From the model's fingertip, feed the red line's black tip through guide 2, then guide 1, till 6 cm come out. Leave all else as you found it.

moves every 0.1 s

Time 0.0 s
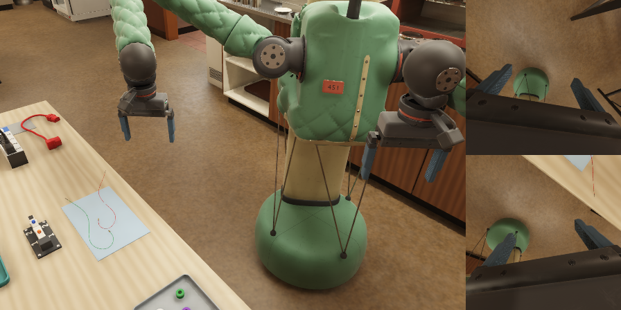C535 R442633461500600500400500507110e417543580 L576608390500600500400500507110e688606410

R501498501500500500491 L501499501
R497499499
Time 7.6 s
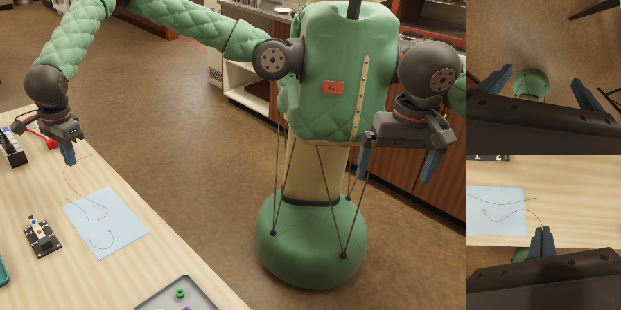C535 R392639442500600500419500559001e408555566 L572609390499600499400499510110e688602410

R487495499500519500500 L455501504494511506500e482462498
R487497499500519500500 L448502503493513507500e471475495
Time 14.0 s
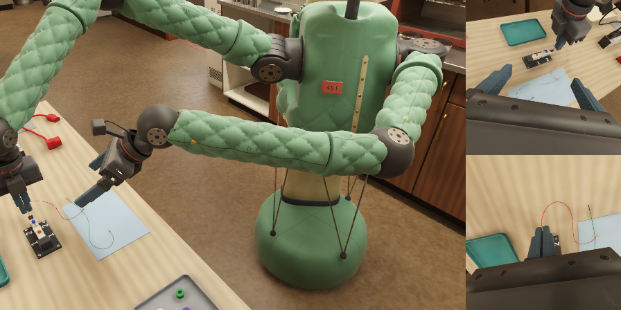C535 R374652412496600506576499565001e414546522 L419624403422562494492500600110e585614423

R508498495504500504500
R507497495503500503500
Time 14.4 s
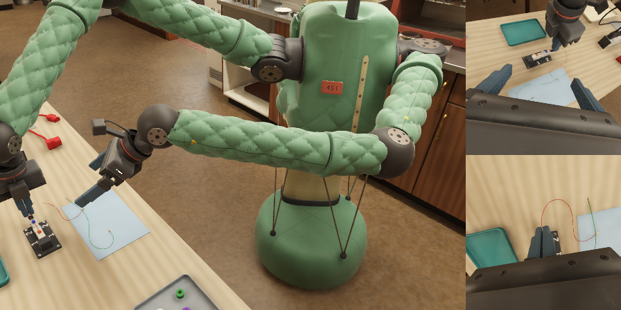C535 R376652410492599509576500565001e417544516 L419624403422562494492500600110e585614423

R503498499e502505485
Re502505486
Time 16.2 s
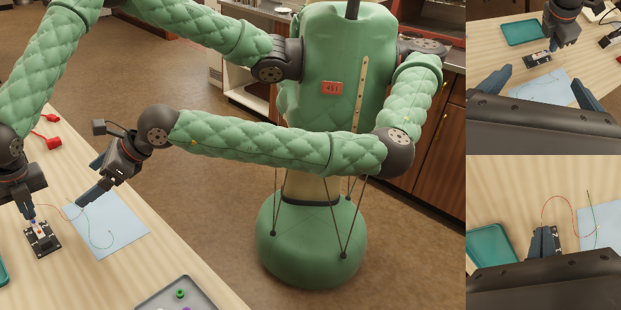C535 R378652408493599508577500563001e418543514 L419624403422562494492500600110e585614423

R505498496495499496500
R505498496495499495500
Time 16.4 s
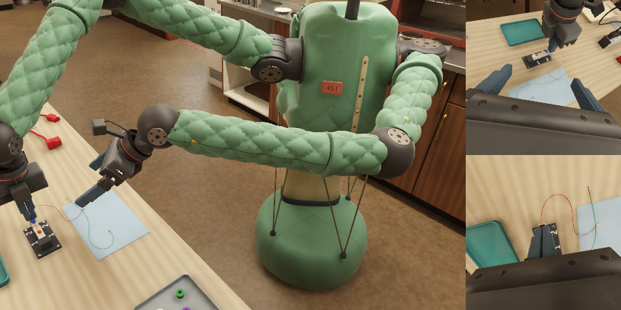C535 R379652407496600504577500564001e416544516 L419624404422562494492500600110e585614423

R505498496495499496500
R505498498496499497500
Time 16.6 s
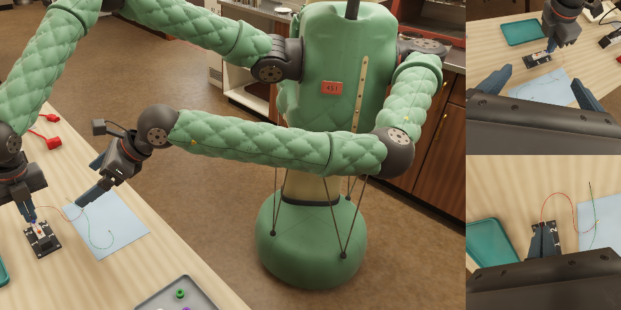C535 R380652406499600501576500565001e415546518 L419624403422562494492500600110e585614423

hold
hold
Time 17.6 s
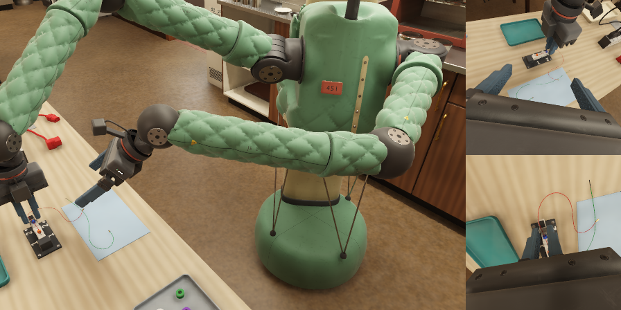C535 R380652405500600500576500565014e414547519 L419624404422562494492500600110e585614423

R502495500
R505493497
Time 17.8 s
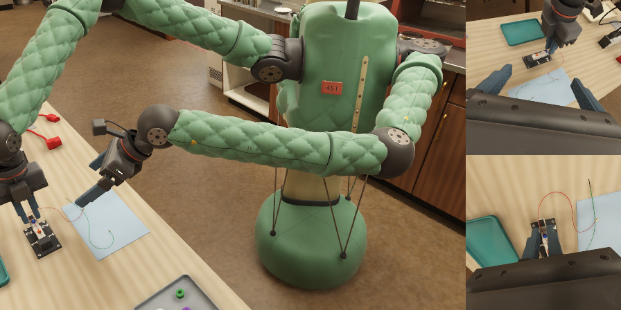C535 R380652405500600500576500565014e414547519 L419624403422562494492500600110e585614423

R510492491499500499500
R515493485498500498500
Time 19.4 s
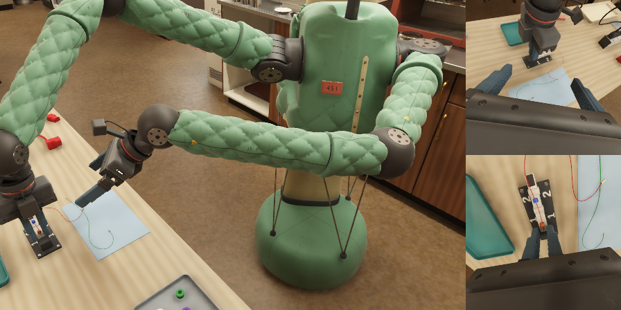C535 R391653392505600495576499565014e416548511 L419624403422562494492500600110e585614423

hold
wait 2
R502498501
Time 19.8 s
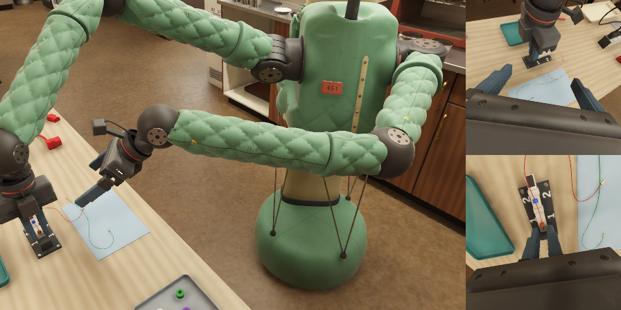C535 R391652393505600495576499565014e416548511 L419624404422562494492500600110e585614423

R502499501499500500497
R502498501499500500496
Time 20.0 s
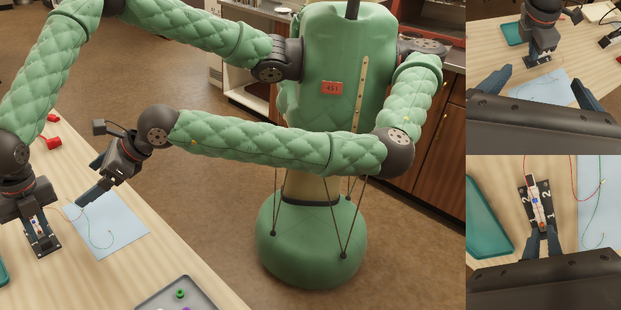C535 R391653393505600494576500565014e416548511 L419624403422562494492500600110e585614423

R501498502500500500500
hold
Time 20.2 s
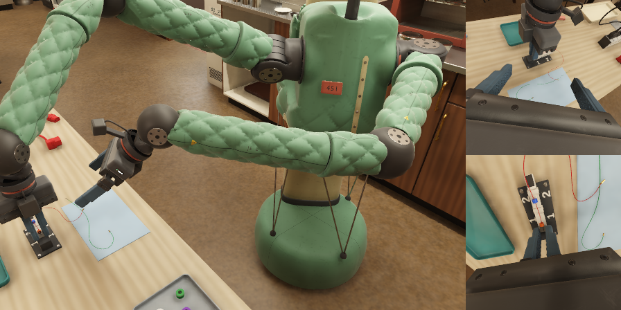C535 R391653393505600495576500565010e416548512 L419624404422562494492500600110e585614423

R502498501500500500497
hold
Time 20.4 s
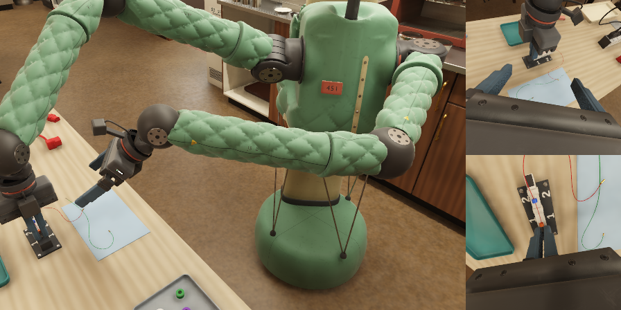C535 R391653393505600495576500565005e416548511 L419624403422562494492500600110e585614423

R501497501500500500497
hold
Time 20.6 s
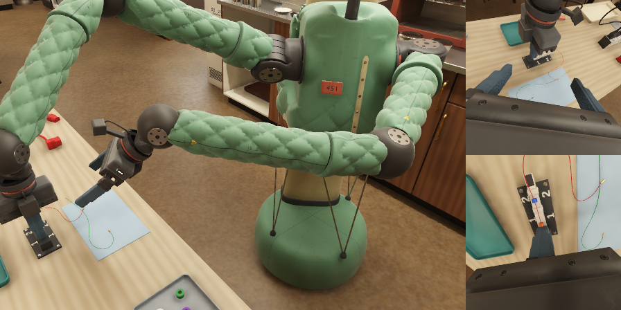C535 R391653393505600495576500565000e416548511 L419624403422562494492500600110e585614423

L502497501
R502498501 L506496502
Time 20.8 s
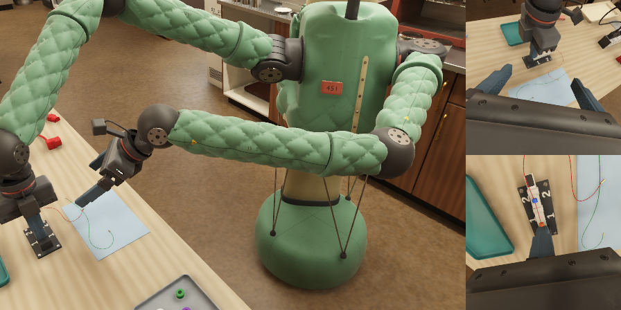C535 R391653393505600495576499565000e416548511 L419624403422562494492500600110e585614423

R503497499 L512494502
R506496496 L522490502
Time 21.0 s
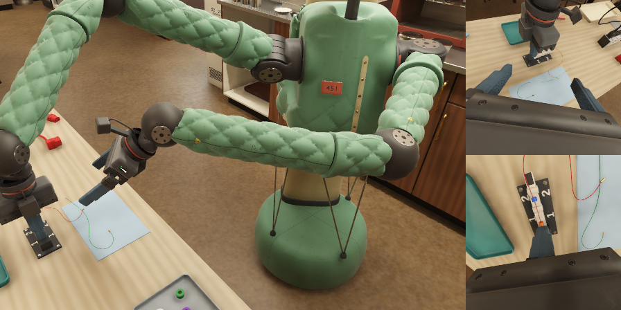C535 R392652392505600495576499565000e416548511 L422623404422562494492500600110e587614422

R509496493 L530487502
R512496490 L536485502e525500488
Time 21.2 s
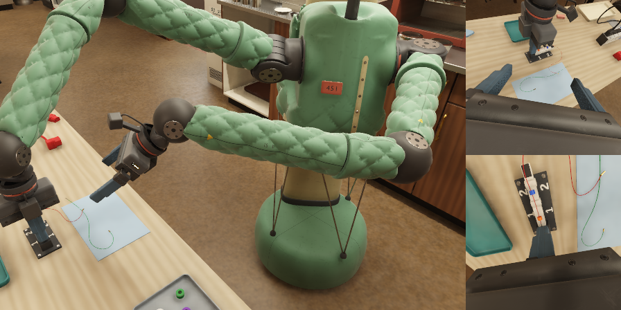C535 R394652390505600495576499565000e417548509 L429621404422562493491500600110e593614419

R513496487 L536485503e526500489
R514497486 L535485504500501500500e527501490
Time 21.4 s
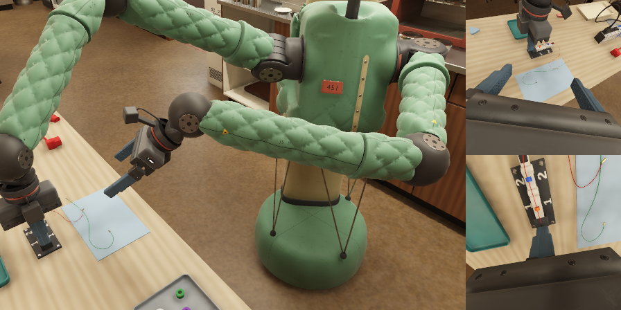C535 R396652387505600495576500565000e418547507 L436618404422562493492500600110e600613415

R514498486 L532487504e522503492
R515498486 L525489503e516503495
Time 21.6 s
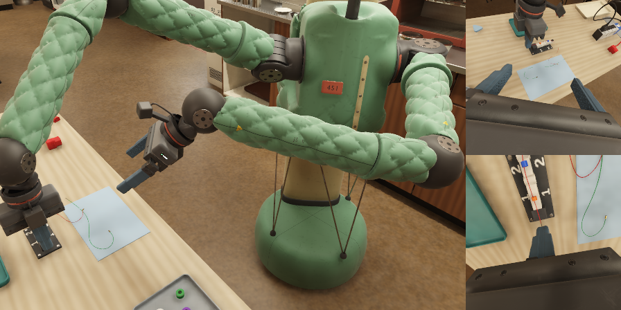C535 R399652384505600495576499565000e419547504 L442615405422562494492500600110e606613413

R514496487 L517492502e510500497
R510497491 L509496502e500503500
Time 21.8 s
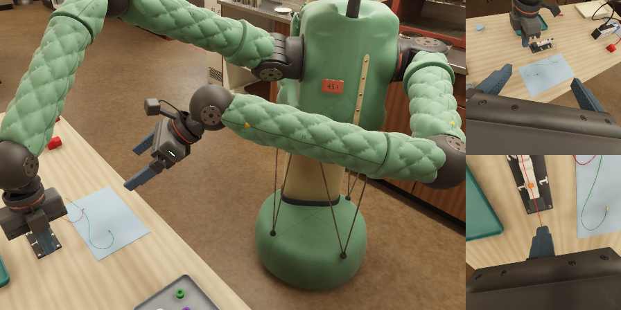C535 R401652381505600495576499565000e421546500 L445614405422562494492500600110e610612412

R507498494 Le496505501
R503496498e504506487
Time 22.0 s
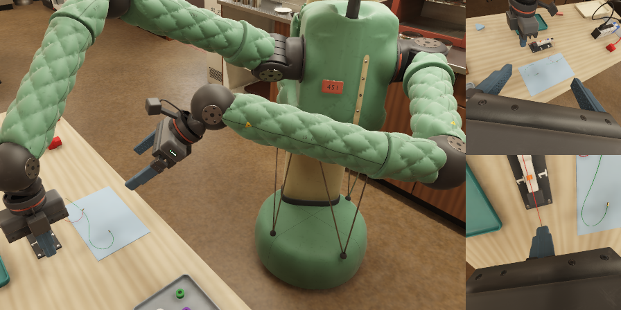C535 R402652379505600495576500565000e421546499 L445614405422562494492500600110e610612412

R500499503e502508490
R499495503
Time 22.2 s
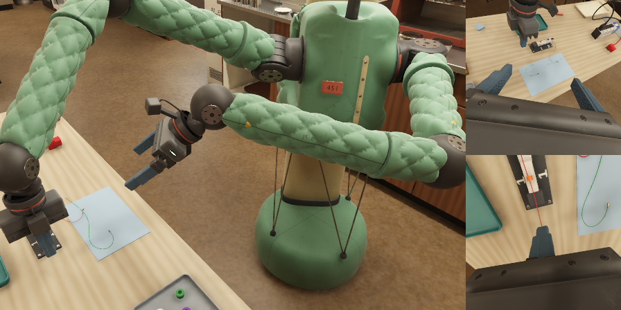C535 R402651380505600495576499565000e422546499 L445614405422562494492500600110e610612412

R499499504
R500498503
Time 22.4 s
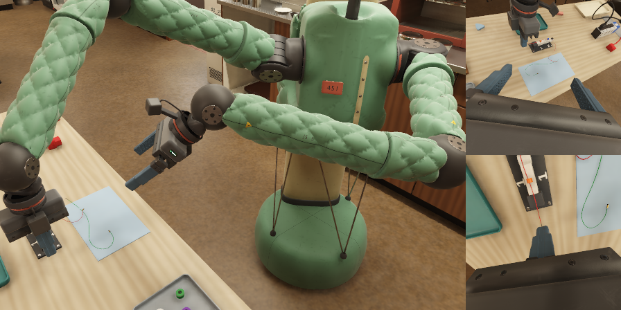C535 R402652380505600495576500565000e422546499 L445614405422562494492500600110e610612412

hold
L501498501
hold
R501497501500500501522
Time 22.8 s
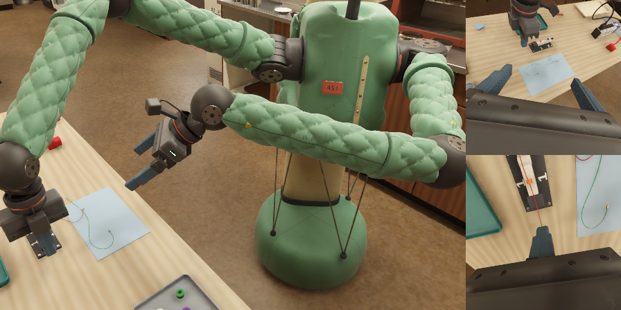C535 R402652381505600495576500565000e422546500 L445614405422562494492500600110e610612412

hold
hold
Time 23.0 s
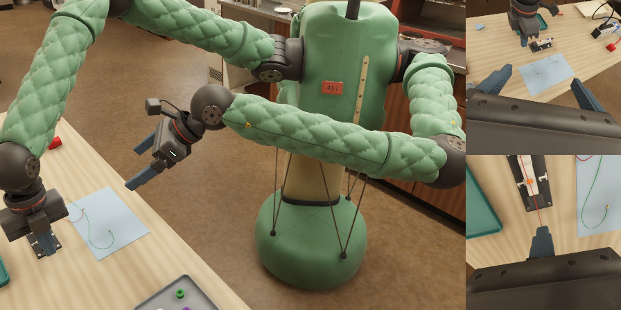C535 R402651380504600495576500565000e422545499 L445614405422562494492500600110e610612412

hold
hold
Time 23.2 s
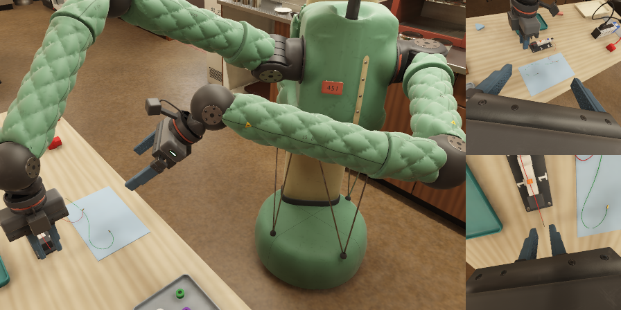C535 R402652381504600495576500565022e422545499 L445614405422562494492500600110e610612412

R501498501
hold
R501495501
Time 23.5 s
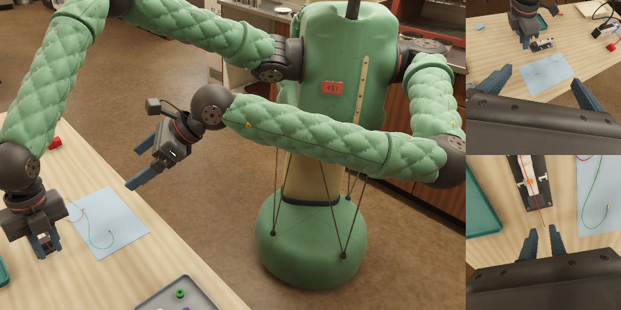C535 R402652380504600495576500565022e422545499 L445614405422562494492500600110e610612412

R502492501500500500508
R503486499
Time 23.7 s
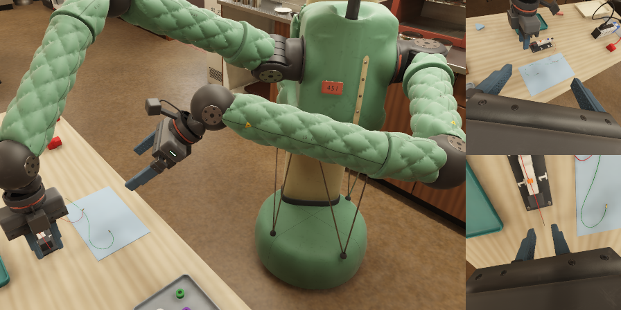C535 R402650380504600495576500565030e422545500 L445614405422562494492500600110e610612412

R504480498500500500532
R505473497
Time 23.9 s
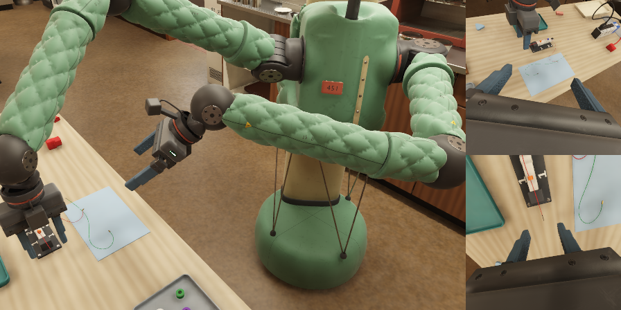C535 R402646380505600495576500565061e423544500 L445614405422562494492500600110e610612412

R506468496500500500540
R506465495500500500535
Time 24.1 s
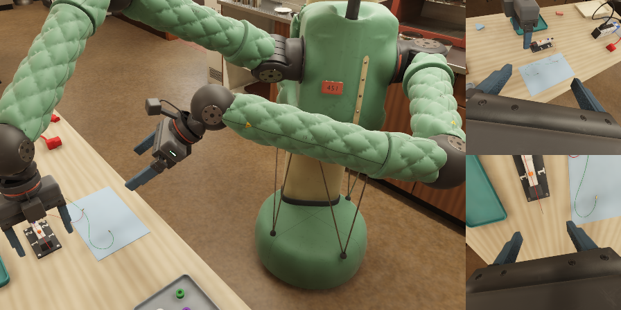C535 R403639378505600495576500565093e423542500 L445614405422562494492500600110e610612412

R506466495500500500528
R505474497
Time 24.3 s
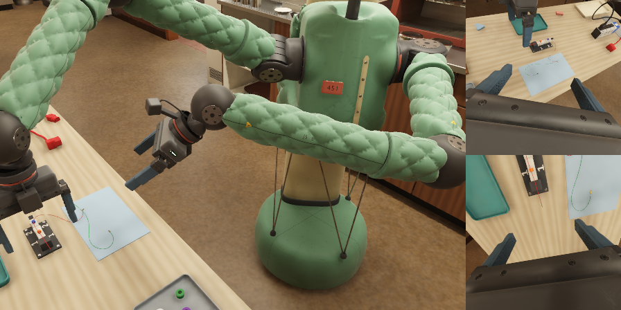C535 R404633377505600495576500565110e425540501 L445614405422562494492500600110e610612412

R503483499
R502491500
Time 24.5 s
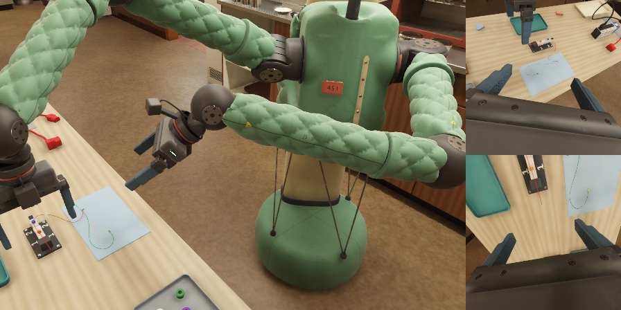C535 R405631377505600495576500565110e425539501 L445614405422562494492500600110e610612412

hold
hold
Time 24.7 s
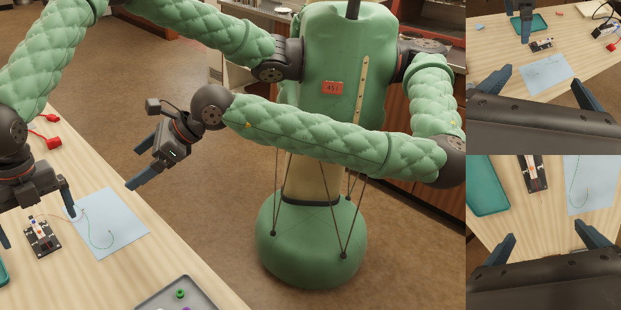C535 R405630377505600495576499565110e426538501 L445614405422562494492500600110e610612412

hold
hold
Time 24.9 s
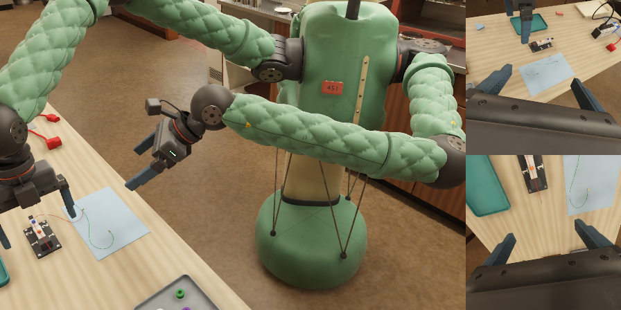C535 R405630377505600495576500565110e426538501 L445614405422562494492500600110e610612412

hold
hold
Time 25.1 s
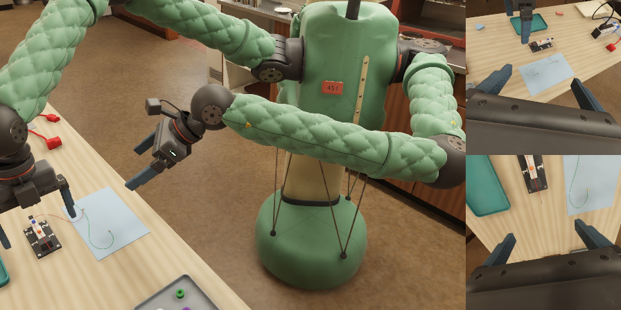C535 R405630377505600495576500565110e426538501 L445614405422562494492500600110e610612412

hold
hold
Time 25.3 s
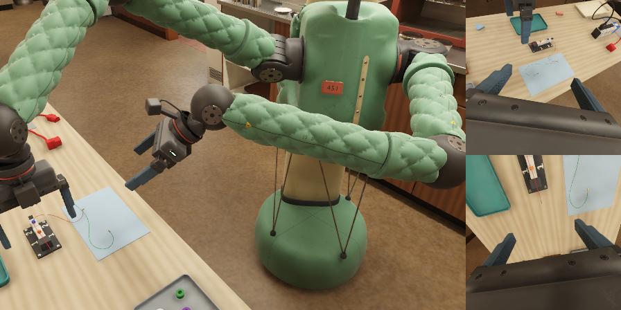C535 R405630377505600495576500565110e426538501 L445614405422562494492500600110e610612412

done
